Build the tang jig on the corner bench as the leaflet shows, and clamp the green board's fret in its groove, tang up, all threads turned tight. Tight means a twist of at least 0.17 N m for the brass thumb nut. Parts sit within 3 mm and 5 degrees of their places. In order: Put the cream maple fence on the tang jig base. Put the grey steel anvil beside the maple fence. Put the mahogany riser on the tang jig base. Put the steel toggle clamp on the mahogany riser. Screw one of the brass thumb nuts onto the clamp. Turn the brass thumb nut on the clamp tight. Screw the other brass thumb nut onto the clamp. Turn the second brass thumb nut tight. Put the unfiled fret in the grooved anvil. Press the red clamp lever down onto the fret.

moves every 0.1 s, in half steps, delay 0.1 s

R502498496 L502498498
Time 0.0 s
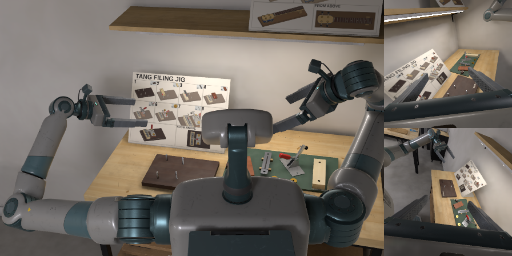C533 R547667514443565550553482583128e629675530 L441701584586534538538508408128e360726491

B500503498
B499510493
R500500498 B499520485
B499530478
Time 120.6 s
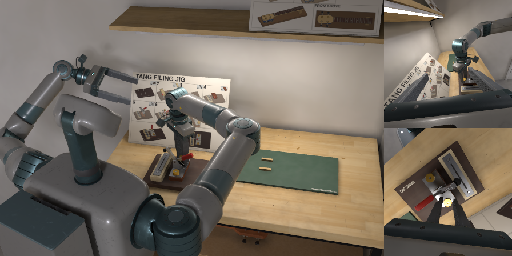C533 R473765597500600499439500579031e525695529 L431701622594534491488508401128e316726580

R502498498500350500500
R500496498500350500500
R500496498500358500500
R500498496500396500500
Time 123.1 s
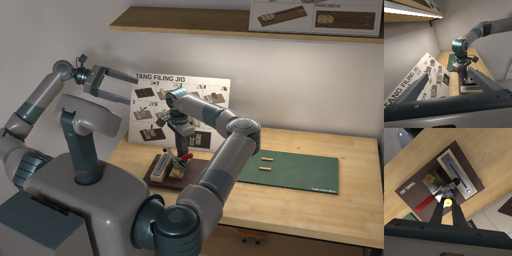C533 R473765597500600499459501591022e525695529 L431701622594534491488508401128e316726580

R500496498500642498500
R500496498500642498500
R500496498500642498500
R500496500502642500500
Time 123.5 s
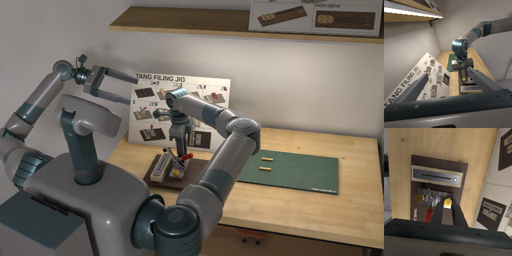C533 R473765597500600499536501593022e525695529 L431701622594534491488508401128e316726580

R500496500502642498500
R500496500502642498500
R500496500502642498500
R500496500502642498500
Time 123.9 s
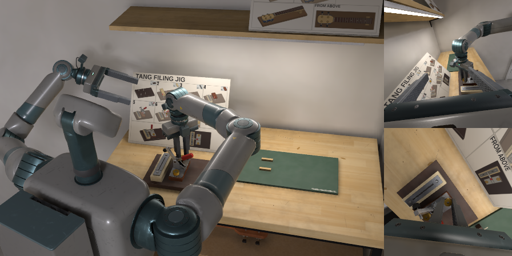C533 R473765596500600499591501541022e525695529 L431701622594534491488508401128e316726580

R500496500502642498500
R500496500502642498500
R502496500502642498500
R502496500500642498500
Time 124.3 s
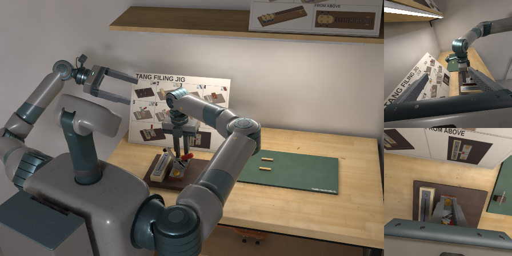C533 R473765597499600499593500464022e525695529 L431701622594534491488508401128e316726580

R502496500500642498500
R502496500500642498500
R502496500500642498500
R502496500500642498500
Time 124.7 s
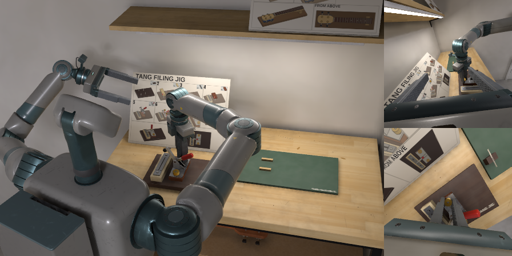C533 R473765597499600500541500409022e525694529 L431701622594534491488508401128e316726580

R502496500500642498500
R502496500500620498500
R502496498500578498500
hold
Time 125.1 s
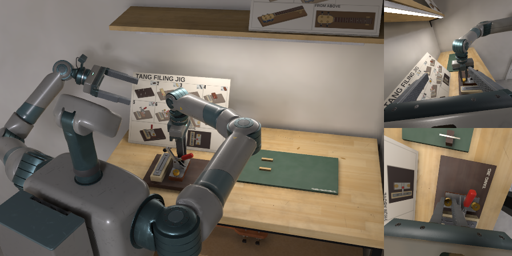C533 R473765597499600500469500405022e525694529 L431701622594534491488508401128e316726580

hold
hold
hold
R502496498500488500510
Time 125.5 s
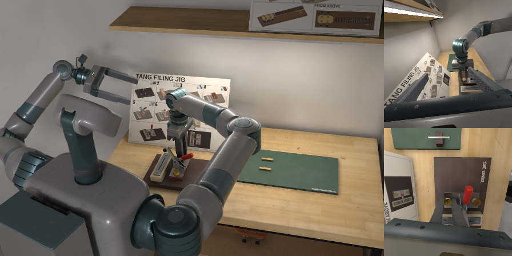C533 R473765597500600500460500408022e525694529 L431701622594534491488508401128e316726580

R502496498500472500509
R502496498500434500500
R500498496500396498500
R500498496500368500500
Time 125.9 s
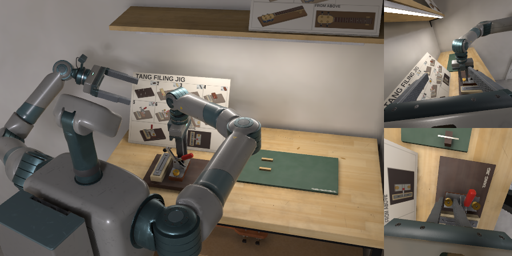C533 R473765597500600500480500402031e525694529 L431701622594534491488508401128e316726580

R500498496500356500500
R500498496500352500500
R500498496500352500500
R500498498500350500500
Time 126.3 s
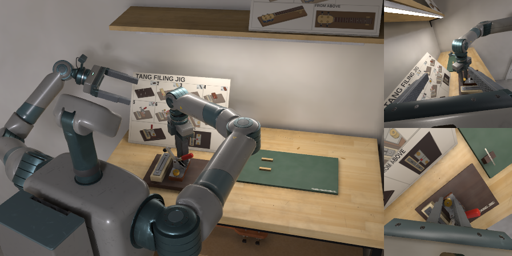C533 R473765597500600500555500416031e525694529 L431701622594534491488508401128e316726580

R500498498500350500500
R500498498500350500500
R500498496500350502500
R500498496500350502500
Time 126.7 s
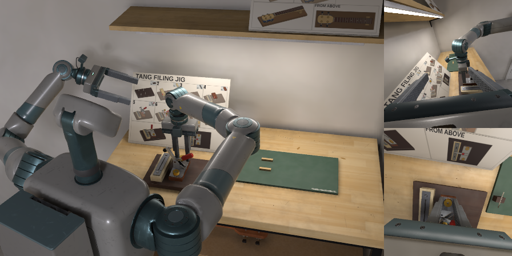C533 R473765597500600499599499484031e524694529 L431701622594534491488508401128e316726580

R500498496500350502500
R502498498500350500500
R502498498500350500500
R500498498500350500500
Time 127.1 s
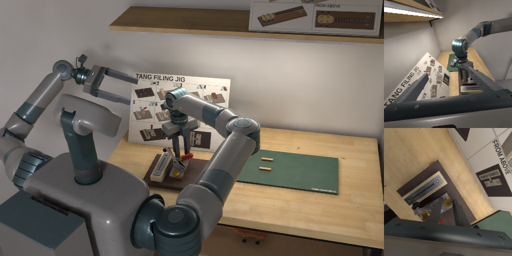C533 R473765597500600499579500562031e524694529 L431701622594534491488508401128e316726580

R500498496500350502500
R500498496500350502500
R500498496500350502500
R500498498500350500500
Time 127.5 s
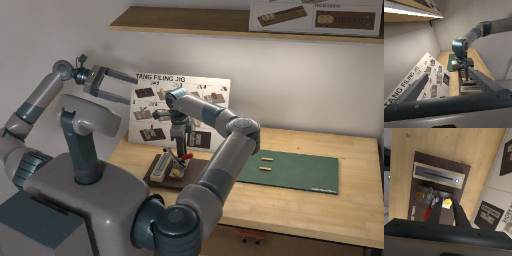C533 R473765597500600499507501600031e525695529 L431701622594534491488508401128e316726580

R500498498500350500500
R500498498500350500500
R500498496500350500500
R500498496500350500500
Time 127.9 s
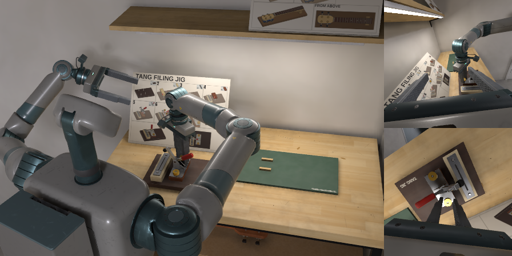C533 R473765597501600500431501573031e525695529 L431701622594534491488508401128e316726580

R500498496500350500500
R502498498500350500500
R502498498500358500500
R502496498500396500500
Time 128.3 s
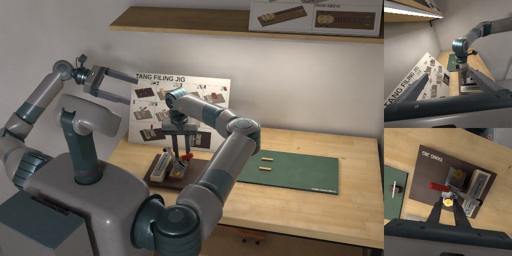C533 R473765597500600500400500498031e525695529 L431701622594534491488508401128e316726580

R500496496500440500500
hold
R500498496
hold
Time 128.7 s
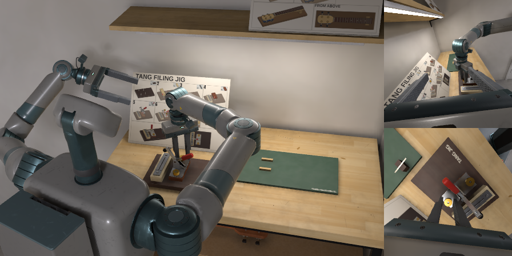C533 R473765597500600500407500464031e525695529 L431701622594534491488508401128e316726580

hold
hold
R500498498500500500485
hold
hold
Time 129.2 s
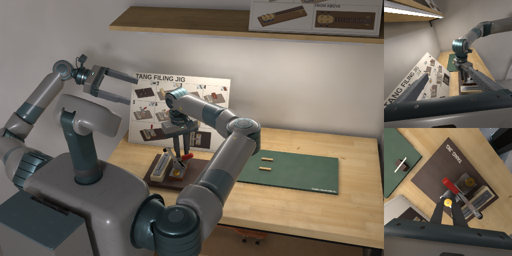C533 R473765597500600500407500463023e525695529 L431701622594534491488508401128e316726580

hold
R500498498500524500500
R500498498500566500500
R500498498500606500500
R500498498500628500500
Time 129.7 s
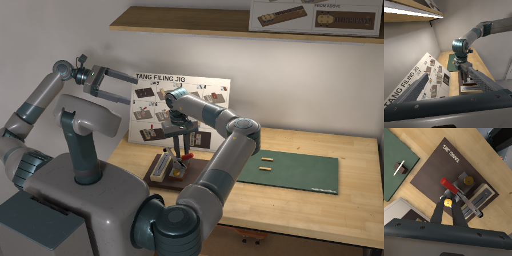C533 R473765597500600500403500474022e525695529 L431701622594534491488508401128e316726580

R500498498500638500500
R500498498500640500500
R500498498500642500500
R500498498500642500500
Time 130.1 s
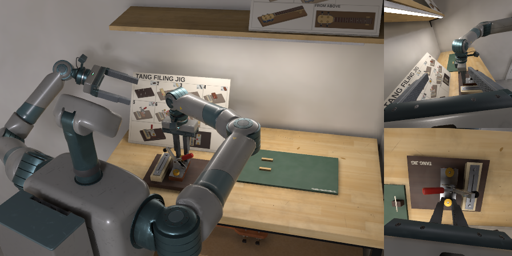C533 R473765597500600500411500545022e525695529 L431701622594534491488508401128e316726580

R500498498500642500500
R500498498500642498500
R500498498500642498500
R500498498500642498500
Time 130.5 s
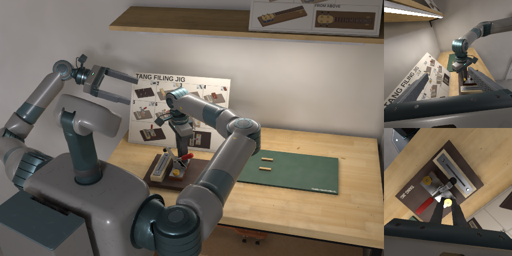C533 R473765597500600499469500595022e525695529 L431701622594534491488508401128e316726580

R500498498500642498500
R500498498502642500500
R500498498502642500500
R500498500502642498500
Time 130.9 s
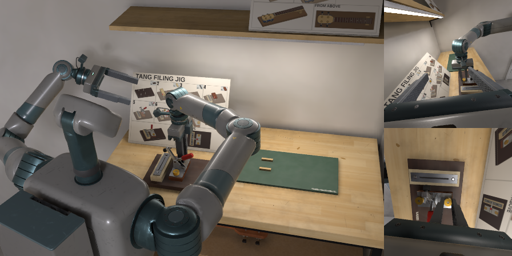C533 R473765597500600499545501589022e525695529 L431701622594534491488508401128e316726580

R500498500502642498500
R500498500502642498500
R500498500502642498500
R500498500502642498500
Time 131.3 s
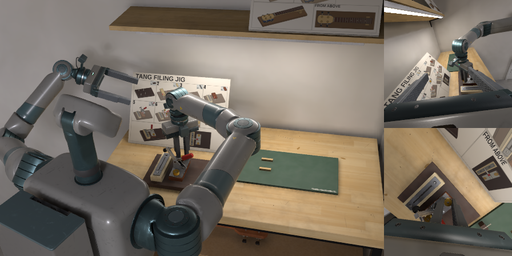C533 R473765597500600499595500531022e525694529 L431701621594534491488508401128e316726580

R500498500502642498500
R500498500502642498500
R502498500500642498500
R502498500500642498500
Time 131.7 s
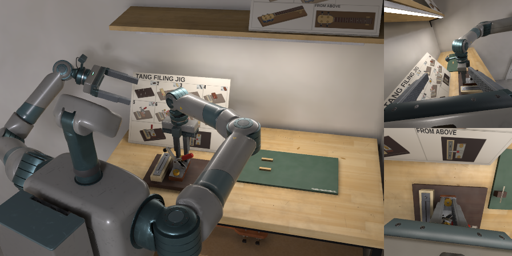C533 R473765597500600499589500455022e525694529 L431701622594534491488508401128e316726580

R502498500500642498500
R502498500500642498500
R502498500500642498500
R502498498500642498500
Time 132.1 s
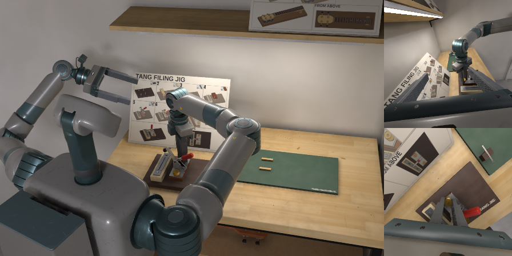C533 R473765597500600500531500405022e525694529 L431701622594534491488508401128e316726580

R502498498500618498500
R502498498500576498500
R502498498500538498500
hold
